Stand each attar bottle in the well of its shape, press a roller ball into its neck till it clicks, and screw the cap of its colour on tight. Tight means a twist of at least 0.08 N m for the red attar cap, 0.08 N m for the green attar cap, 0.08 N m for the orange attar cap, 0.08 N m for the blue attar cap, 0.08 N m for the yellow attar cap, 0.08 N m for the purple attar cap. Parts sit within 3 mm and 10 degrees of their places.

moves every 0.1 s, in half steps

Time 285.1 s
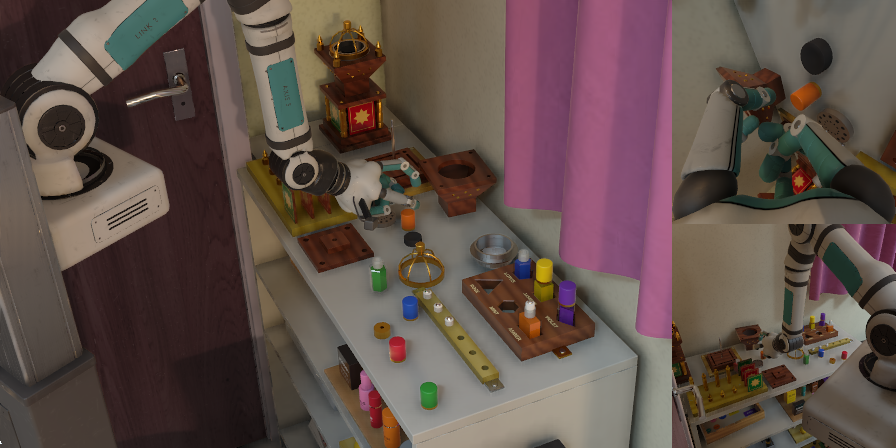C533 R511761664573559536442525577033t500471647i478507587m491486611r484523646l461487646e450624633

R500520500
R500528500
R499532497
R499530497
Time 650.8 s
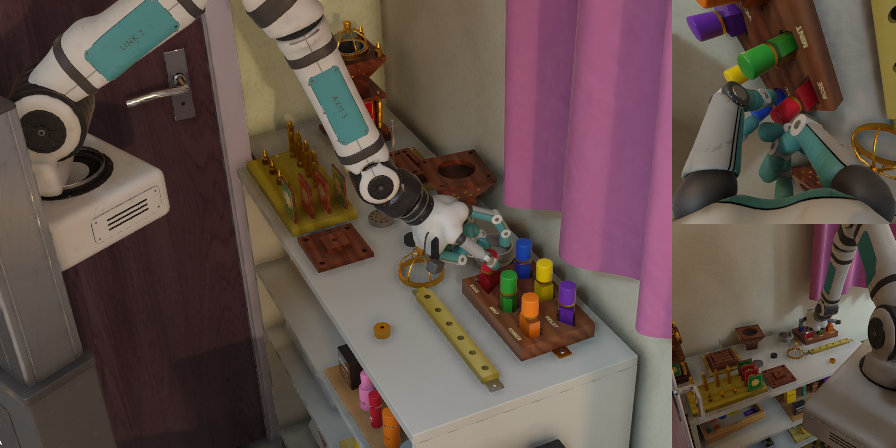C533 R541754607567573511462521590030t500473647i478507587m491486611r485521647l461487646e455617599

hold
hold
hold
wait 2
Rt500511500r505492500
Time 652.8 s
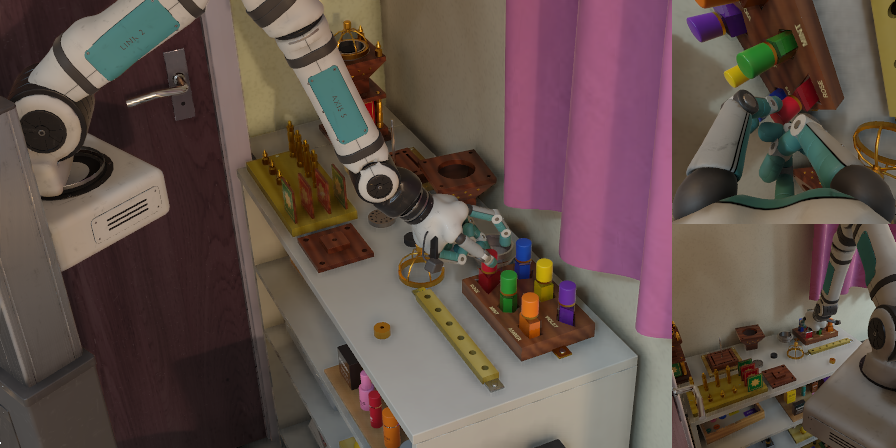C533 R541754607568573509466521592020t500483646i478507587m491486611r490517648l461487646e455617599

R497498503500534500500
R498498506500538500500
R498498506500538500500
R497500503499532502500
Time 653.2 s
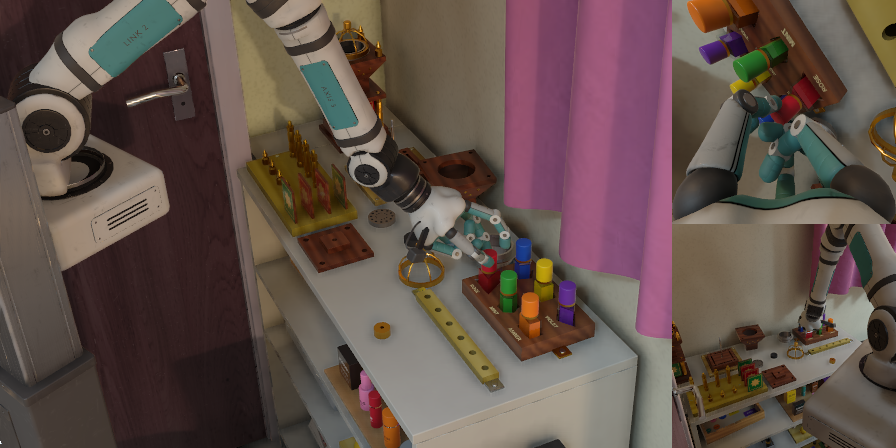C533 R541754608567573489493520598019t500482647i478507587m491486611r494517647l461487646e454617606

R498500499497522501500
R499500497498512499500
Rt500502500r494495500
Rt500504499r490492500
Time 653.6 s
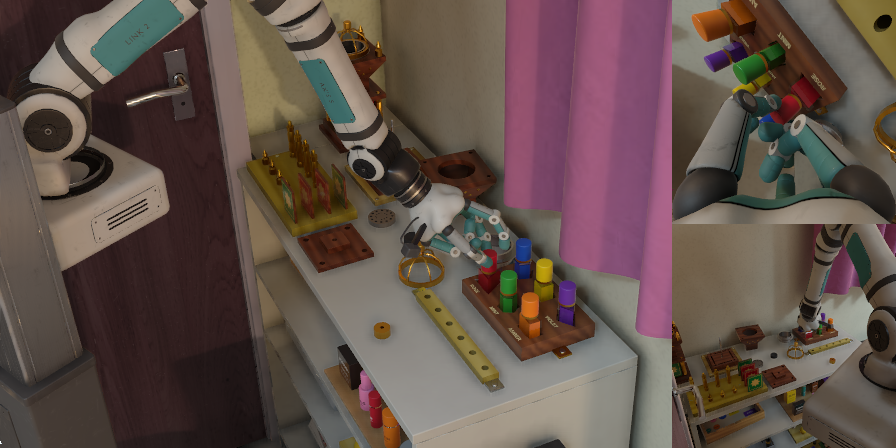C533 R541754608566573484500521598020t500481648i478507587m491486611r492516647l461487646e454617609

Rt500507499r489490500
Rt500510497r490488499
Rt500510496r496489497
Rt500488497r489500498
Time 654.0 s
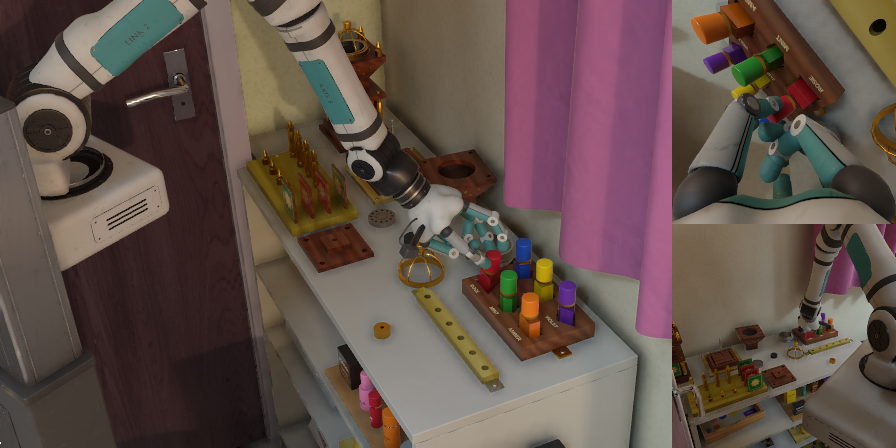C533 R540755608566573484500521598019t500484648i478507587m491486611r485513648l461487646e454617609

Rr489504499
Rt500487497r491505499
Rt500490500r499509500
Rt500498502r506506500
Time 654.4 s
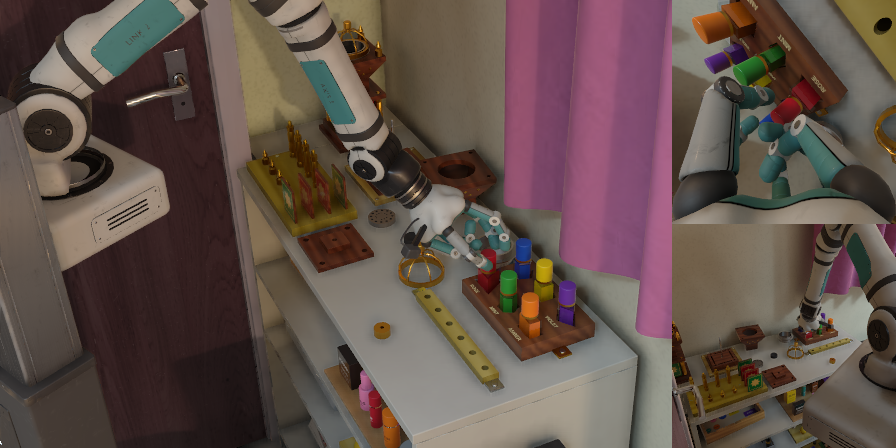C533 R541754608566573484501521598036t500469645i478507587m491486611r477519647l461487646e454618609

Rt500502502r507503500
Rt500505501r506501500
hold
hold
hold
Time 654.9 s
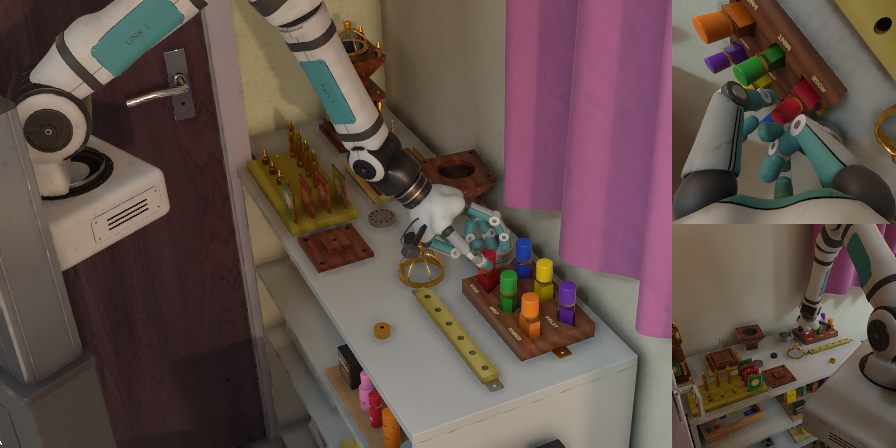C533 R541754608566573484501521598031t500473647i478507587m491486611r484522647l461487646e454618609

R498498499500488500500
R499498497500476500500
R498496493502468501500
R498496493503464499500
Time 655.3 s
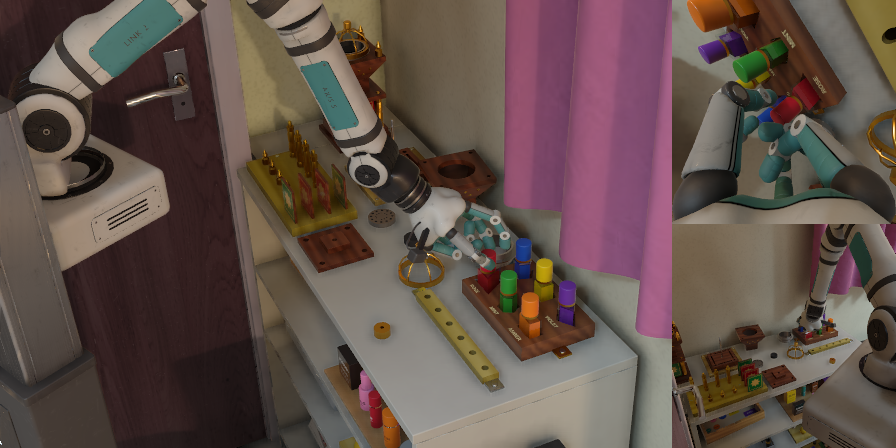C533 R541754608568573494486521597031t500473647i478507587m491486611r484522647l461487646e454617605

R498498493501462498500
R497500495500466500500
R499498497500472500500
R498498499500484500500
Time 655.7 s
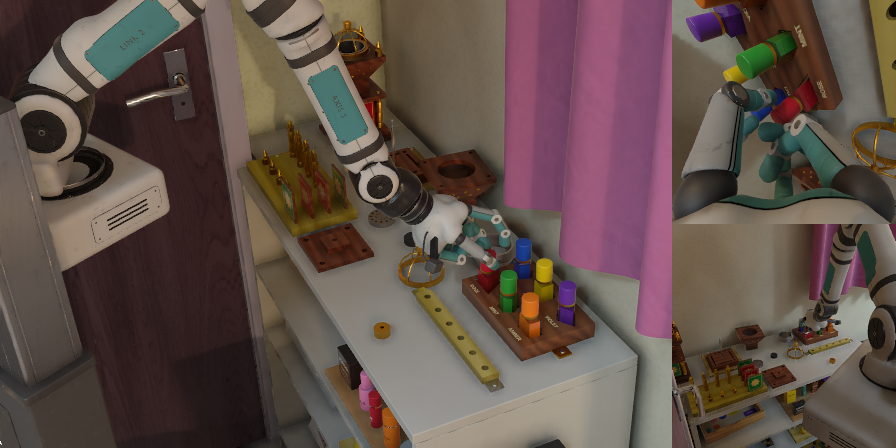C533 R541754607567573511463521590031t500473647i478507587m491486611r484522647l461487646e455616598

hold
hold
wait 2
Rt500502500
Rt500511500r506492500
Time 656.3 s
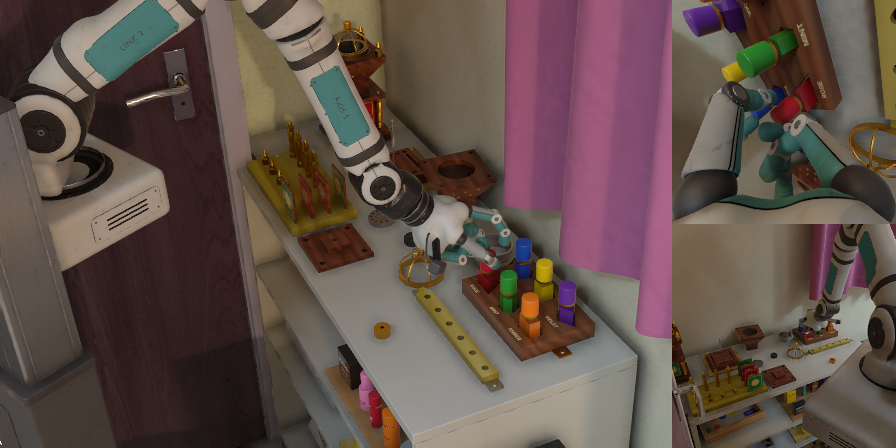C533 R541754607567573512461521590031t500474647i478507587m491486611r484522647l461487646e455617598

hold
Rr506493499
Rt500504499r506493498
Rt500506498r508489495
Rt500509497r509487494
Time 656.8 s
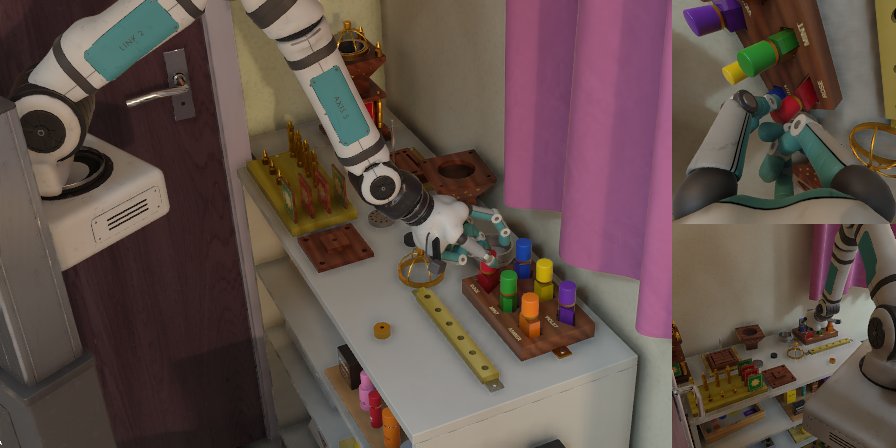C533 R541754607567573512461521590021t500481648i478507587m491486611r488517649l461487646e455616598

Rt500511495r509485492
Rt500514493r510483490
Rt500515491
hold
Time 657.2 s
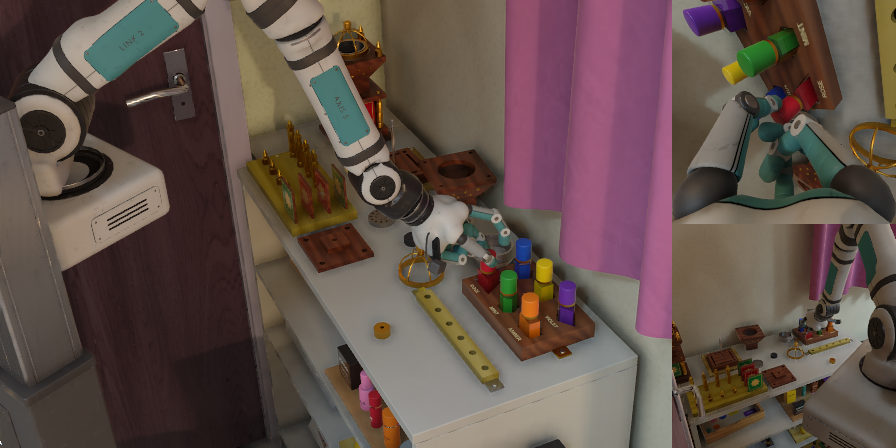C533 R541754607567573512461521590020t500483647i478507587m491486611r489517649l461487646e455616598

hold
R498498499500506500500
R497498501500516500500
R497498503500526500500
